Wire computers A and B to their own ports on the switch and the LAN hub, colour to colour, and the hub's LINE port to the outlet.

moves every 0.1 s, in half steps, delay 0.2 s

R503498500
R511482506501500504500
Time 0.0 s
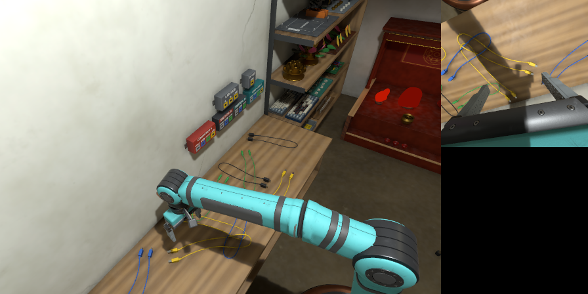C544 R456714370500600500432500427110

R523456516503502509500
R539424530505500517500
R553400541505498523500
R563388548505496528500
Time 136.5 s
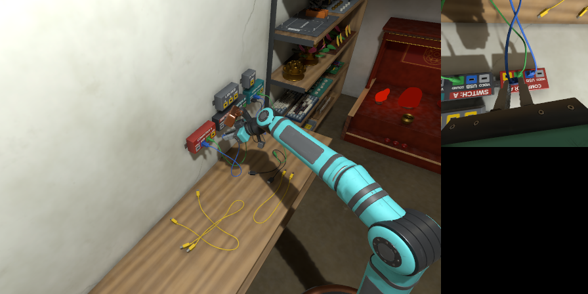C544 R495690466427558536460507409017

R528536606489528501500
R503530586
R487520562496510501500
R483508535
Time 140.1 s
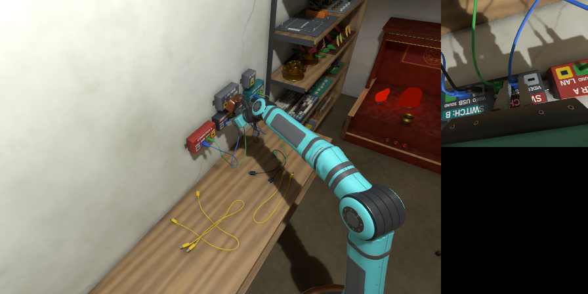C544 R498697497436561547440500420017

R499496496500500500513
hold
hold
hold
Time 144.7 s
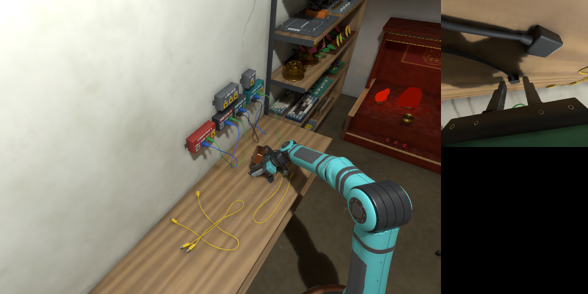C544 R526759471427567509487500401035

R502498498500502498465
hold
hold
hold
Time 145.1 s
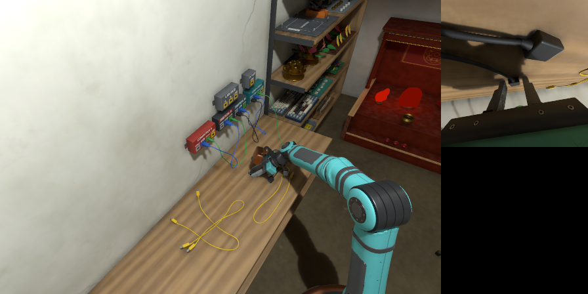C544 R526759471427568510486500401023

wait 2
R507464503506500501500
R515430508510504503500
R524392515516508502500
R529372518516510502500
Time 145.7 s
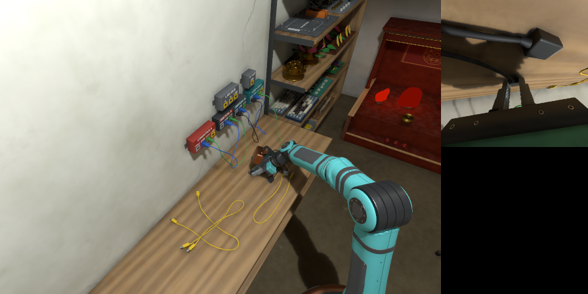C544 R527756471427567512486502401020

R530360524518512501500
R533356527518514501500
R534354530518514501500
R535354531519514502500
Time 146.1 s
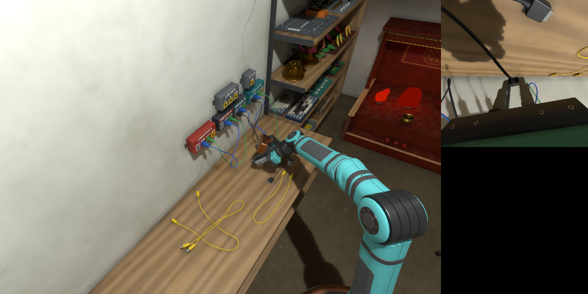C544 R531738474427566521481509402020

R534354533517514502500
R533356533517516502500
R534356534518516503500
R533354534518516503500
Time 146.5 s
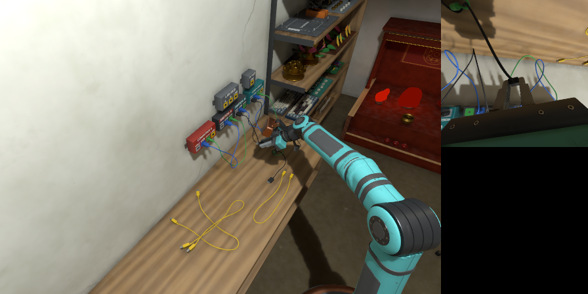C544 R536715480429563532473518405020

R535354535518516503500
R534354535518516502500
R534354534519514504500
R533354534519514503500
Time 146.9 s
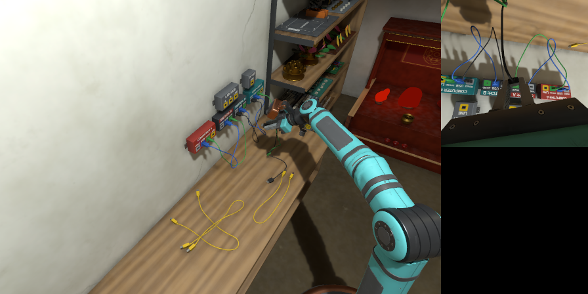C544 R542692486432558544465526410020

R534354533518514505500
R533352533518516505500
R533352531519516506500
R532352531519516506500
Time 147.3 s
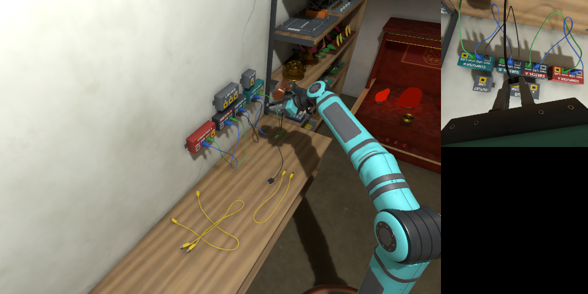C544 R548666493435551556456535417020

R532352528519514505500
R533350527518514506500
R531350523519514507500
R530350519520514508500
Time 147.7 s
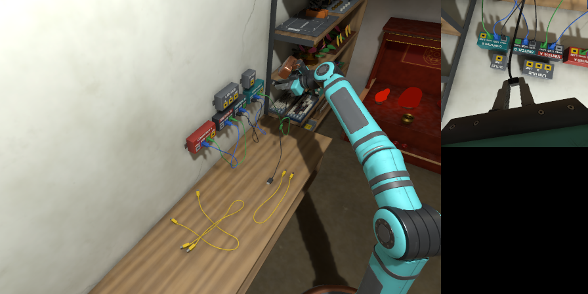C544 R553643498438544565449541424020

R525350511520512508500
R519352495519510508500
R505370465516508507500
R487396432509506508500
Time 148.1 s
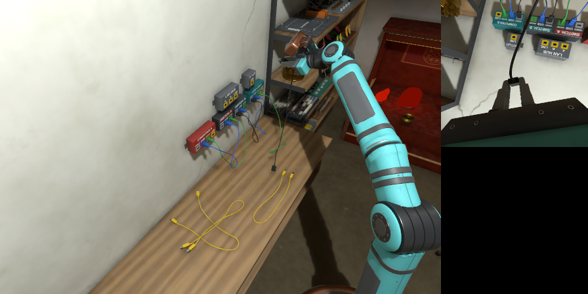C544 R557619501442535574442546433020

R461432400504502507500
R440466383498498507500
R418498385493494507500
R402520394489490505500
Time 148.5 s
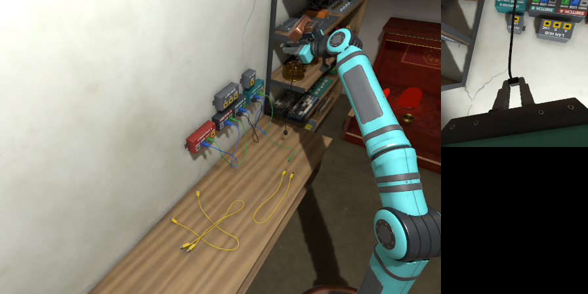C544 R553606488442529576439546436020

R395544412484488504500
R393566427481488503500
R402590440479488503500
R412606448476490502500
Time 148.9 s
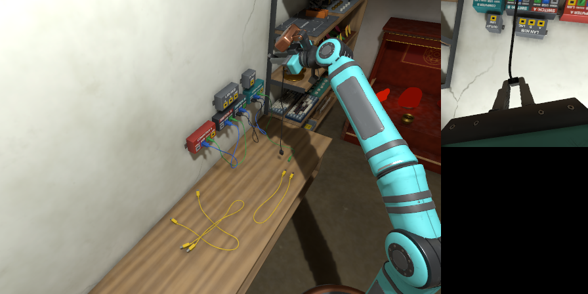C544 R537612473437533571441539429020

R428622455473494498500
R441630462472496499500
R453636470470500497500
R462642478470502497500
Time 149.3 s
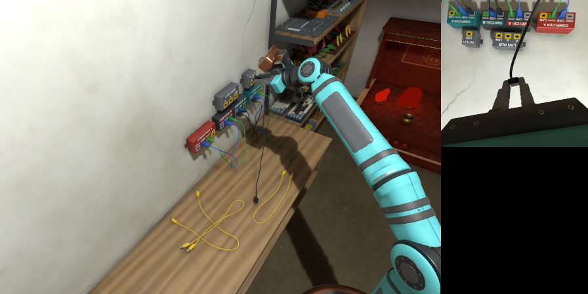C544 R524631466434542563444529422020

R470646489471504494500
R476648497471504494500
R483648507471506494500
R483646514472506495500
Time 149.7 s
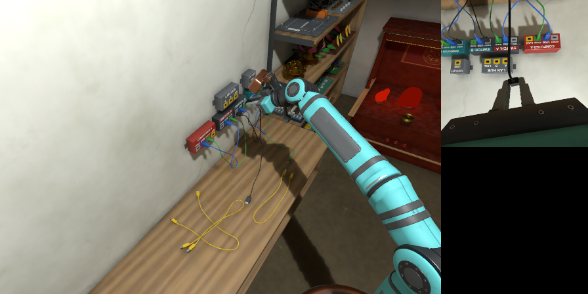C544 R519651464436551557443518420020

R481642526474508494500
R476636535475508493500
R464628552478506494500
R451614562479506496500
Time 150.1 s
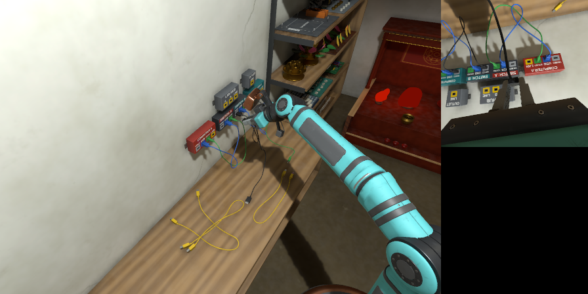C544 R515678468440563550440507420020

R436590571485502497500
R427564572490500497500
R427536562
R438518551498498501500
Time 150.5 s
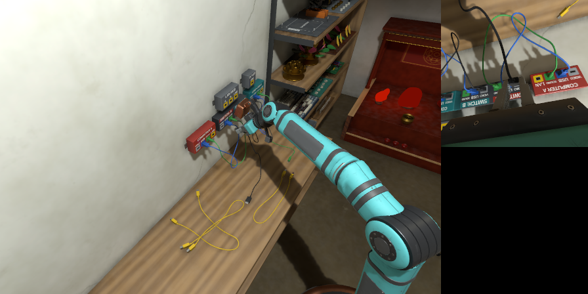C544 R508693478443568545439501421020

R459506529
R480498513501498502500
hold
hold
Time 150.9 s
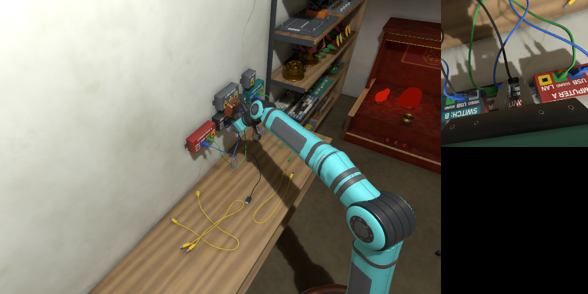C544 R498697486442569543439499420020

hold
R499498498
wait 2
R493498500
R487498502
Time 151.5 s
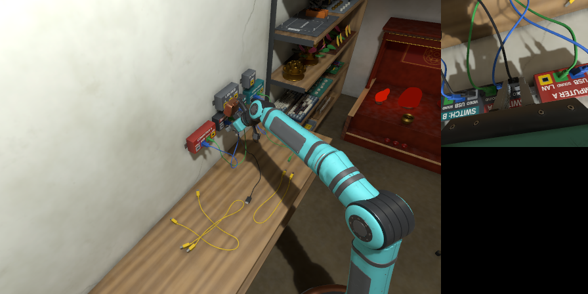C544 R498697486442569544440500420020

R482498506
R483498508
R488498507
R489498506
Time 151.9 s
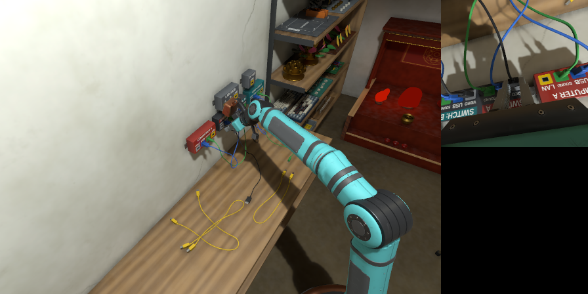C544 R496697487442569544440500420020

R489498506
R486500508
R484502509501500502500
R483502510
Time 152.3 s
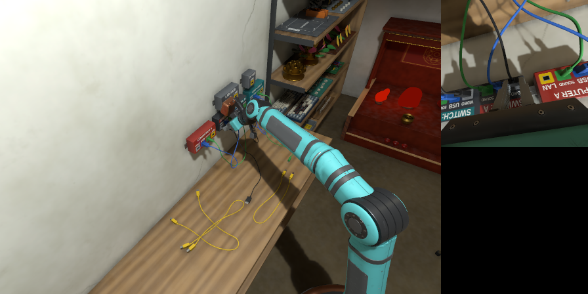C544 R494697488442569544440500420020

R481504512
R483504510
R484504509
R486502508
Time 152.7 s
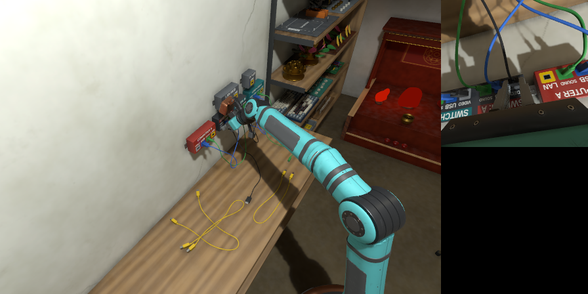C544 R493697489442569543440499420020

R494500502
R500498497502500499500
R502498496
hold
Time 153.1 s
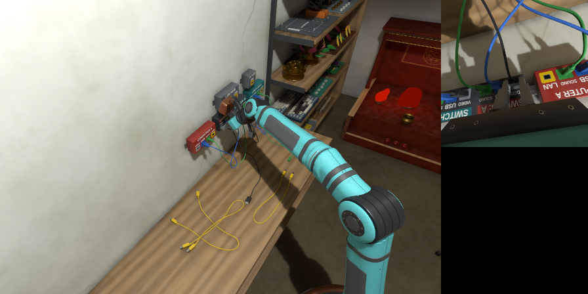C544 R493697489442569543440499420020

hold
R499498496500500500510
hold
hold
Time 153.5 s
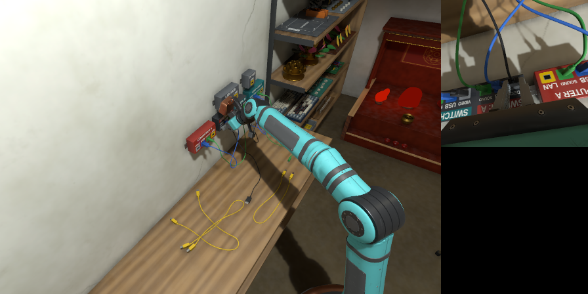C544 R493697489442569543440500420020

hold
R502494496
R507488492
R515480486
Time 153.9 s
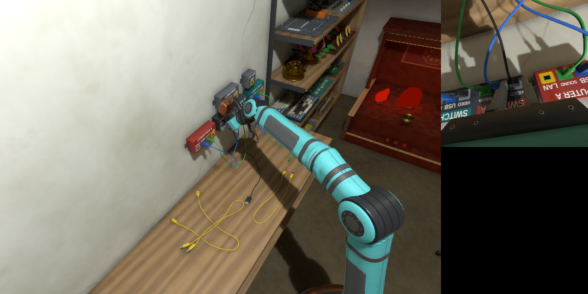C544 R493697489442569543440500420030

R531472474502500499500
R550468463503502498500
R572476449501502492500
R589492438499502488500
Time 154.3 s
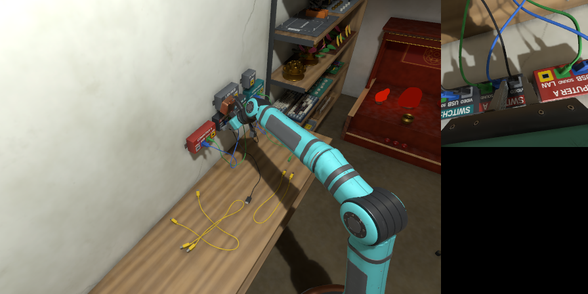C544 R496695487442569543440500420030

R598522433495502481500
R597548433492500476500
R589574439487498473500
R582590445484498472500
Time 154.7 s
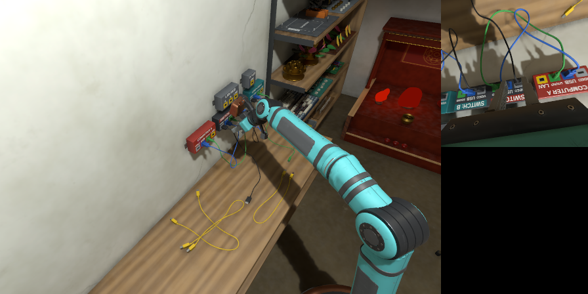C544 R509695478448573544439504421030

R569596455482498473500
R556592461485498476500
R543578471486498481500
R531560478489498485500
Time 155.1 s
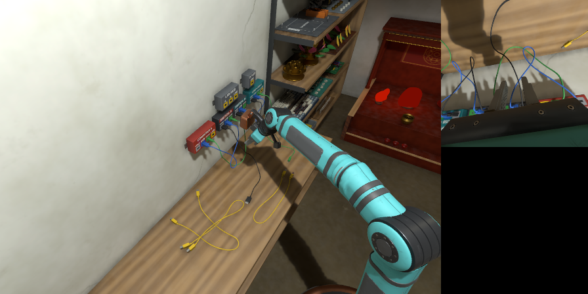C544 R522709470459583537441506420030

R519536486493498490500
hold
hold
R500498497
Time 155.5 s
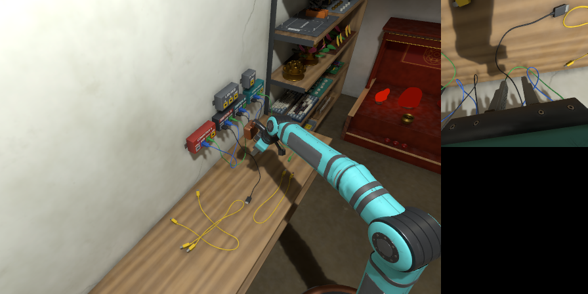C544 R527718467465588532442506419030

hold
hold
R498500494499490498505
R498502487497478495500
R495508479494466495500
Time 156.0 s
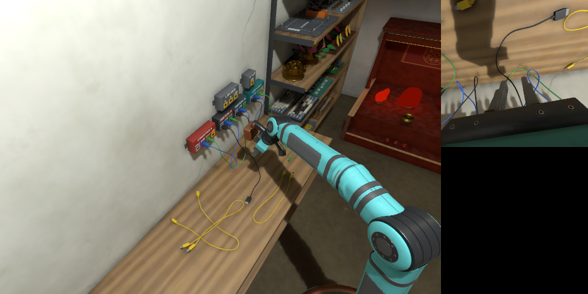C544 R527719467465589531443506418030

R493512474491458494500
R491514468490454494500
R489514465491450495500
R489516463490450498500
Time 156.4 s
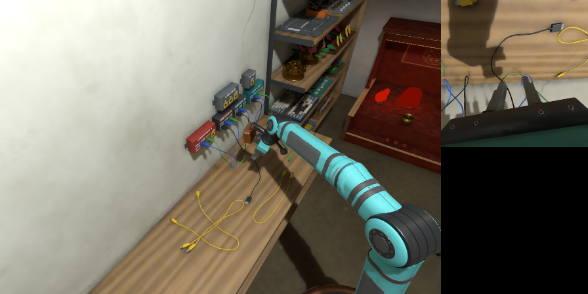C544 R526721463463591519462504408035

R489518461491450499500
R490520461490450501500
R490518459490450502500
R489518459489450505500
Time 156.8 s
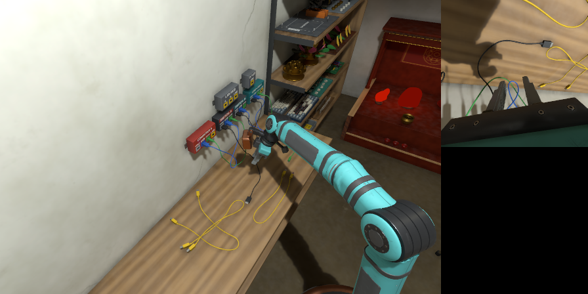C544 R524725457461592504489500401035

R490518460488450507500
R489520460488452510500
R490520461489452511500
R491520460490452512500
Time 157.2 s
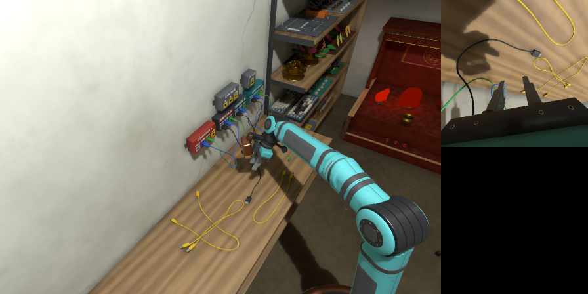C544 R523728452460591490513495401035

R491520461489452514500
R491522462489452515500
R489522461486454518500
R490522460488454521500
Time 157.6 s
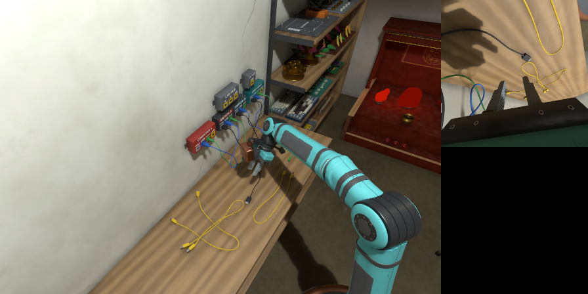C544 R522731446459587474540491409035

R492522461487456523500
R492524464488456523500
R492526464485458524500
R493528465484460525500
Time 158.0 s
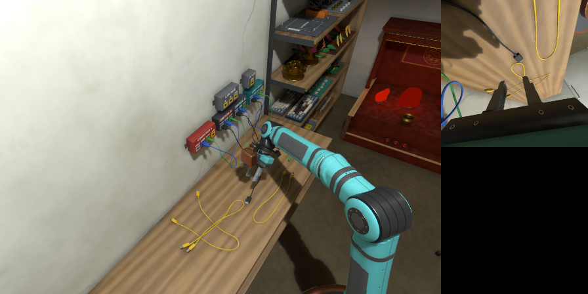C544 R520736440458579455565492424035

R492530468485460527500
R494530470485464528500
R495530475485468525500
R496532481486478518500
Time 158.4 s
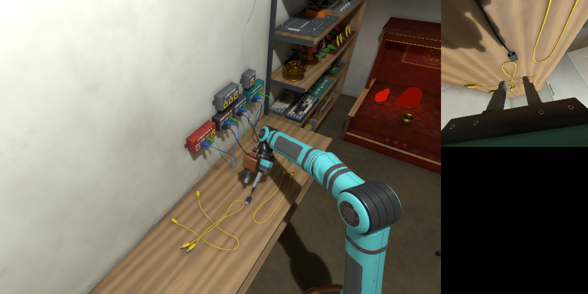C544 R519741435459569440581497441035

R498530487489486512500
R499522491
hold
hold
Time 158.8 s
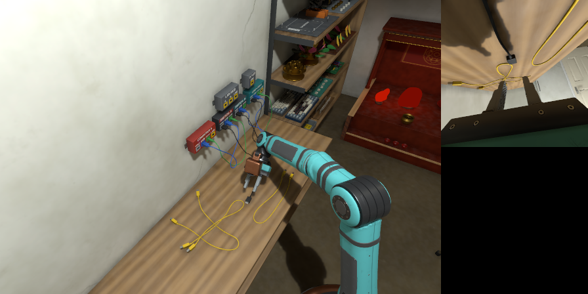C544 R518746432460560431586500450035

hold
hold
R498510492499498498500
R495522487
R494534482
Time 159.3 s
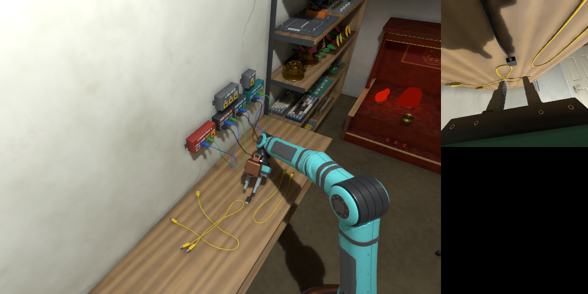C544 R518747432460560431587500450035

R495538482500498500500
R498540488500498500500
R498544492
R500538496
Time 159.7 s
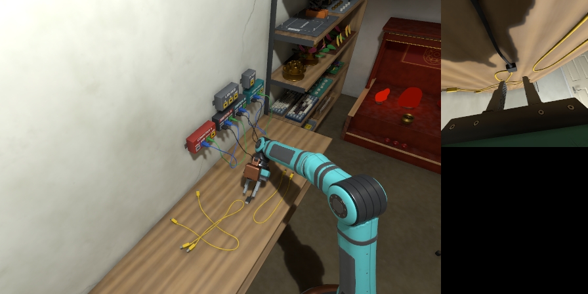C544 R517753430461560430587500451035

R499530498
R501516497
hold
R501500497
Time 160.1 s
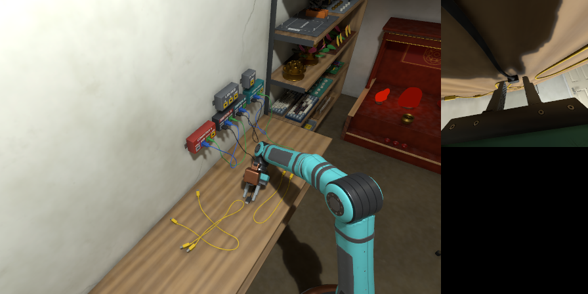C544 R517759430462560430588499452035

R501498497500500500465
hold
hold
hold
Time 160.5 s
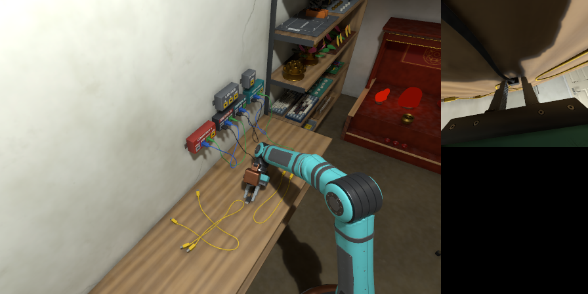C544 R517759430462560430588499452021

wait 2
R497478499507506496500
R494458501512512493500
R490438503519522485500
R487434505524530481500
